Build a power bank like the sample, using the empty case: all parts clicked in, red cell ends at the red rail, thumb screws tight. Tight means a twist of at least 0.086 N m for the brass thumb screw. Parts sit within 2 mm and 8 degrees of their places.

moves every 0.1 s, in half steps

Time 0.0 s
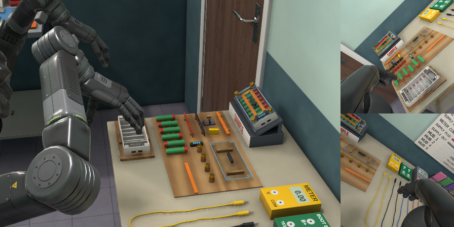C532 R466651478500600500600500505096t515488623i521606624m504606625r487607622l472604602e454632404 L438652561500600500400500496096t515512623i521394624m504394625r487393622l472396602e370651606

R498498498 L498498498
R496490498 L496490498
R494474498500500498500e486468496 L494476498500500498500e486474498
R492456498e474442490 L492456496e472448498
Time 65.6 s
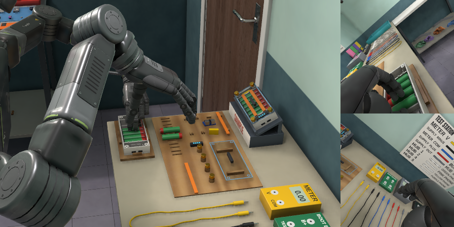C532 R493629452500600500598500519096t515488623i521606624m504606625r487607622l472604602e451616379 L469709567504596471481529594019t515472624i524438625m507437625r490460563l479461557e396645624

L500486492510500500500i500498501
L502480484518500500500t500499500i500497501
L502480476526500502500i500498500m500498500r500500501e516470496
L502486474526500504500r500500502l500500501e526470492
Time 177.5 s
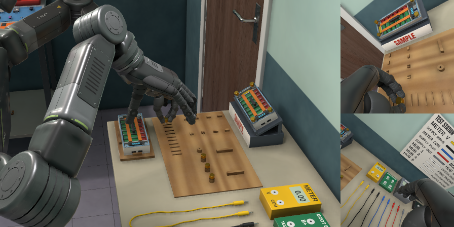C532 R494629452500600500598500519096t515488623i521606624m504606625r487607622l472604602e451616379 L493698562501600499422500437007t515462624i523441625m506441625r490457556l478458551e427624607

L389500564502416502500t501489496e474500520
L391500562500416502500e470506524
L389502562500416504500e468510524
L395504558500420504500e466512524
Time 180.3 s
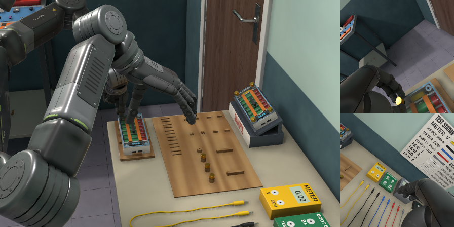C532 R494629452500600500598500519096t515488623i521606624m504606625r487607622l472604602e451615379 L460705581499600500521500402007t515463624i524441625m506441625r490457556l478458551e420630613

L500502500500490500500t500492498i499503499m500504498
L498504500500490500500t500493498
L498506500500490500500
Lt501492497
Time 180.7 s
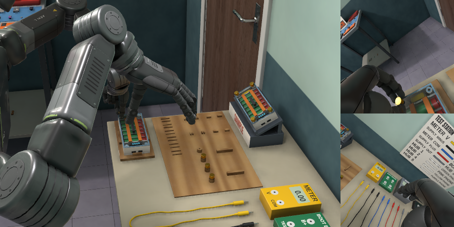C532 R493629452500600500598500519096t515488623i521606624m504606625r487607622l472604602e451615379 L460705581500600500528500404007t514463624i523441625m506441625r490457556l478458551e421631612

L498504500
Lt502491497i500504499m500505498
Lt502487496i499506498m500507497
Lt503484494i499507497m500509496
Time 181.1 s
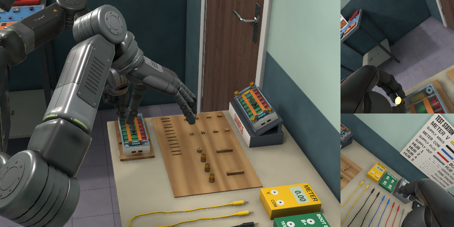C532 R493629452500600500598500519096t515488623i521606624m504606625r487607622l472604602e451615379 L460705581500600500529500404006t514462624i524441624m506441625r490457556l478458551e421631612

L498500500
L498496500e500494500
L498494500500508500500t502484494i498508498e498490500
L498494500500522500500t502486495i498507498m499508497e492490504
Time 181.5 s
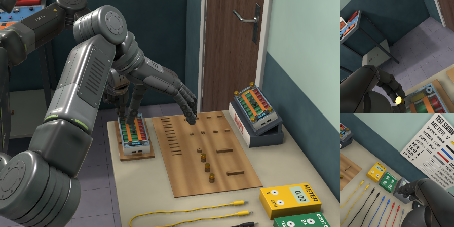C532 R494629452500600500598500519096t515488623i521606624m504606625r487607622l472604602e451616379 L460705581499600500525500403006t515462624i524441625m506441625r490457556l478458551e421630612

L496496500500524498500t501489496i499506498m499506497
L496500500500512498500
L498502500500498500500t501490497i499505498m500506498
L500502500500490500500m500505498
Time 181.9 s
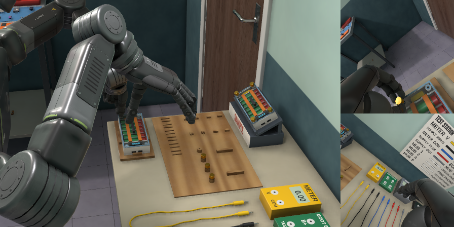C532 R493629452500600500598500519096t515488623i521606624m504606625r487607622l472604602e451616379 L460705581500600500519500402007t515463624i524441624m506442625r490457556l478458551e420630613

L498502500500490500500
L498502500500490500500
L498500500500492500500
hold
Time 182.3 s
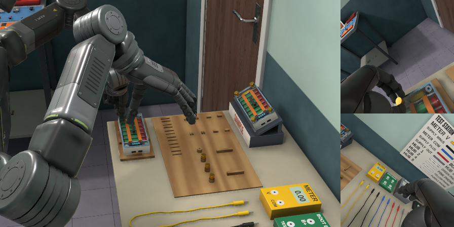C532 R494629452500600500598500519096t515488623i521606624m504606625r487607622l472604602e451616379 L459706581500600500525500403007t515463624i524441624m506442625r490457556l478458551e421630613

Lt501491497i499504499
Lm500504498
hold
Lt501492497
L498500500500496500500t501490497m500505498
L498500500500492500500t501489496i499505498
hold
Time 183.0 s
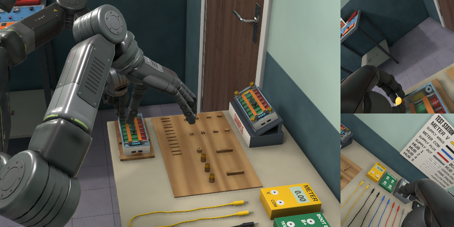C532 R493629452500600500598500519096t515488623i521606624m504606625r487607622l472604602e451616379 L460706581500600500528500404007t514463624i523441625m506441625r490457556l478458551e421631612

Lt501491497i499504498
hold
Lt502489497i499505499
Lt502488496m500506497
Lt502487496i499506498
L498500500500508500500t502489496i499505498m500506498
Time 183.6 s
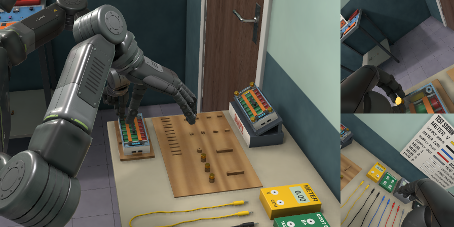C532 R493629452500600500598500519096t515488623i521606624m504606625r487607622l472604602e451616379 L459706581500600500529500404007t514463624i523441625m506442625r490457556l478458551e421631612

L498500500500548498500t501490497m500505498
L496498500500596498500e450488527
L494498500500624498500t501488496i499506498m500506498
L494500500500634500500t501486495m500506497e383516554
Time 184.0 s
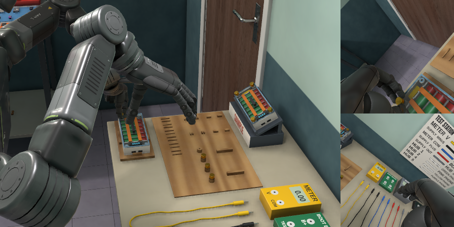C532 R493629452500600500598500519096t515488623i521606624m504606625r487607622l472604602e451616379 L459706581500600500478500403007t515463624i524441624m506442625r490457556l478458551e413629617

L494500502500630500500i499507498
L494498502500628500500
L496498502500618498500
L496498502500606498500
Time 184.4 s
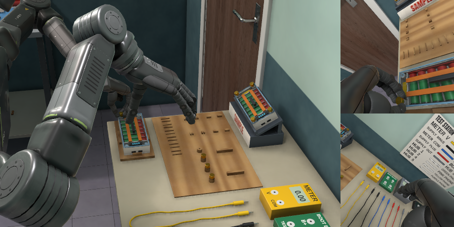C532 R493629452500600500598500519096t515488623i521606624m504606625r487607622l472604602e451616379 L459706581499600500417499444006t515462624i524441625m506442624r490457556l478458551e385636626

L498498502500598498500t501488496i498506498m500506498
L498500502498590498500
L498500502498584500500
L498500502498578500500t500489497
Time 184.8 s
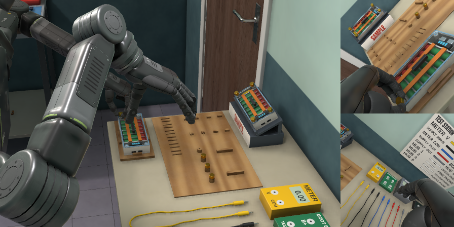C532 R493629452500600500598500519096t515488623i521606624m504606625r487607622l472604602e451616378 L458706582500600501401500512006t515462624i523440625m506441625r490457556l478458551e369641626

L500500502498576500500t500490497m500505498
L500500502498578500500
L500500502500578500500t500492497i499505498m500504498
L500500502500582500500t500493497
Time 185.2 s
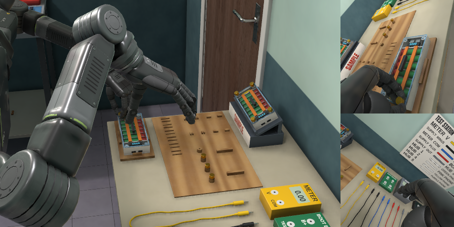C532 R493629452500600500598500519096t515488623i521606624m504606625r487607622l472604602e451615378 L458706582500600501416500555007t515462624i523440625m506441625r490457556l478458551e370640626

L500500502500588500500e552494501
L500498502498596502500t500491497i499507498m500505498
L502500502498608502500t501484495i498510497m499508497
L502498500500622502500t501481493i498512496m499510496
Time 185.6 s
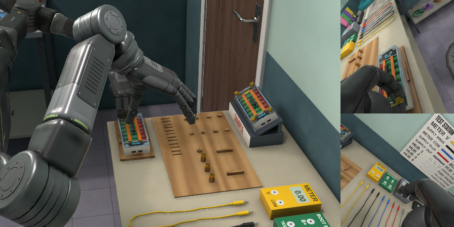C532 R493629452500600500598500519096t515488623i521606624m504606625r487607622l472604602e451616379 L459706583500600501462500592007t515462624i524440625m506441625r490457556l478458551e383639626

L502498500500630500500t501483493i498511496e624488478
L502498498500632500500t501485494i498510496m500509496
L502500498500632502500t500491497i499507498m500505498e617488462
L502498498502632500500t500493498i499506498
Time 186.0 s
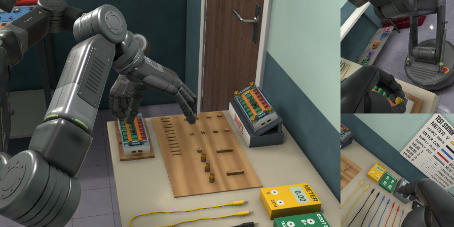C532 R494629452500600500598500519096t515488623i521606624m504606625r487607622l472604602e451616379 L459706582501600500545500589006t515462624i523441625m506442625r490457556l478458551e406637621

L502498498502632500500t500492497e593486455
L500498498502634500500t500490497
L500498496502632500500e561486463
L500500496502632500500t500493498i499505499m501504499
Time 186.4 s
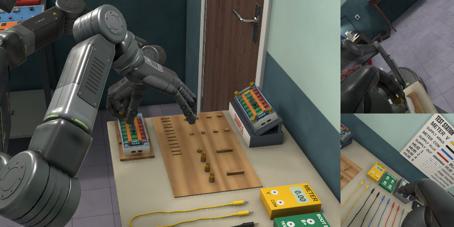C532 R494629452500600500598500519096t515488623i521606624m504606625r487607622l472604602e451616379 L460706582501600500600499509006t514463624i523441625m505442625r490457556l478458551e421635613

L500498498502596500500m501503499e526484480
L500498498500548500500i499505498
Li499504498
L498500500t500495498i499503498m500502498
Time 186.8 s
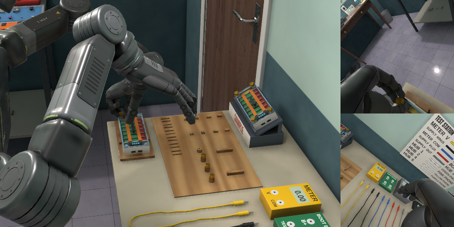C532 R493629452500600500598500519096t515488623i521606624m504606625r487607622l472604602e451616379 L460706582500600500594499466007t514463624i523441625m506441625r490457556l478458551e424633611

Lt501497499i500502499m500501499
Lt501496498m500502499r500500501l501501501
Lt501491497i499505499m500504499
L498500500t501486496i498507498m500507498
Lt501484495i498508497m500508497r500500499l500499499
Lt501486495m500507497
Lt501487495i499507497m499506497
Lt501489496i499505498m499505498
Lt501491497m500504498
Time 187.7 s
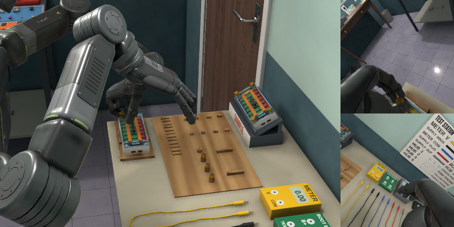C532 R494629452500600500598500519096t515488623i521606624m504606625r487607622l472604602e451616379 L460706582500600500594499467006t515462624i523441624m506442625r490457556l478458551e424633611

L498500500500498500500t501494498i499503499m500503499
L498498500500492500500t500499500i500501500m500501500
L498496502500474500500t500501500i500499500m500499500
L498496502500434500500t500501500i500499500m500499500
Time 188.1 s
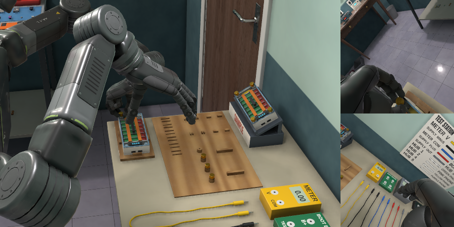C532 R494629452500600500598500519096t515488623i521606624m504606625r487607622l472604602e451616379 L460706582500600500598500478010t514465624i524440625m506440625r490457556l478458551e424633611

L498496502500396500500t500501500i500498500m500498500e470514522
L498496504500374500500t500502500i500498500m500498500
L496496504500370500500t501502500i500498500m500498500e435506537
L494498502498370500500t501503500m500498500r500501502l500501501
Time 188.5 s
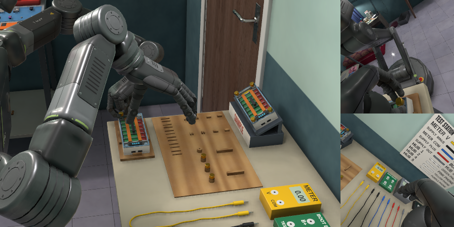C532 R494629452500600500598500519096t515488623i521606624m504606625r487607622l472604602e451616379 L460706582500600501588500547014t514466624i524438625m506438625r490457556l478458551e416636616

L496496500498368498500t500503500r500500503l501502502
L496498500498366498500r500501503l500501502e395510540
L496496500500366498500t500502500i500500501m500499500r500503504l501501505
L496498500498368498500r500502506
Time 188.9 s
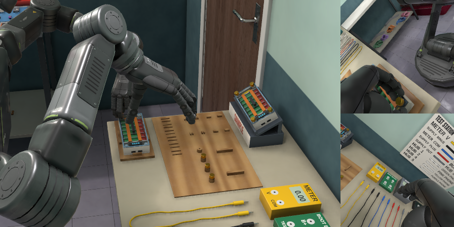C532 R493629452500600500598500519096t515488623i521606624m504606625r487607622l472604602e451616379 L459706583500600501508499600018t514470624i524437625m506437625r490460561l478460555e397637624

L496496498498372498500l500500503
L496496498498386498500r500499503l500500502
L496496496500394498500i500499500
L498496496500406498500r500500501
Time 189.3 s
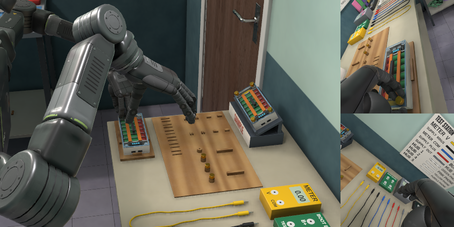C532 R493629452500600500598500519096t515488623i521606624m504606625r487607622l472604602e451616379 L459706583499600501444499583019t515470624i524437626m506436625r490460565l478460558e376640626

L498496494500412498500r500500501l500500501
L498498496498418498500
L498498496498420500500
L498498496500420500500l501501501
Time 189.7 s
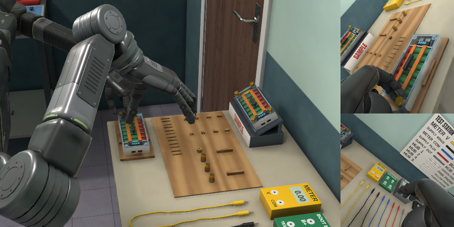C532 R493629452500600500598500519096t515488623i521606624m504606625r487607622l472604602e451616379 L458705582499600500406500534019t515470624i524436626m506436625r490460566l478460559e368642626

L500498496500420500500
L502498496500418498500
L504496498500412498500e556486505
L502496498500406500500
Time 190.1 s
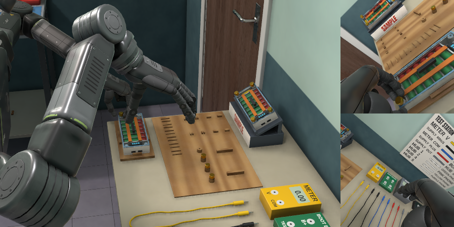C532 R493629452500600500598500519096t515488623i521606624m504606625r487607622l472604602e451616379 L458705582500600499402500478019t515470624i524436626m506436625r490460566l479461560e373642626

L502496498502396500500
L502500498500384500500
L504500498502372500500e658486470
L504500498500368502500
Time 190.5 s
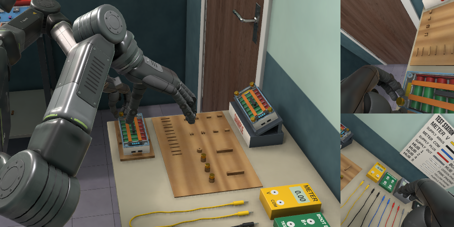C532 R493629452500600500598500519096t515488623i521606624m504606625r487607622l472604602e451616379 L459705581501600499447500415019t515470624i524436626m506436625r490460566l479461560e396639624

L502498498502368502500e633496452
L500500498500368504500e611490448
L500500498502386504500e585470455
L500498500502430502500
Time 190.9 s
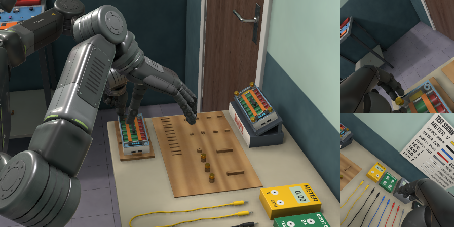C532 R494629452500600500598500519096t515488623i521606624m504606625r487607622l472604602e451616379 L460706581501600500523500403019t514470624i524436626m506436625r490460566l479461560e418636615

L498498500
hold
hold
Lt501499500i500502500m500501500
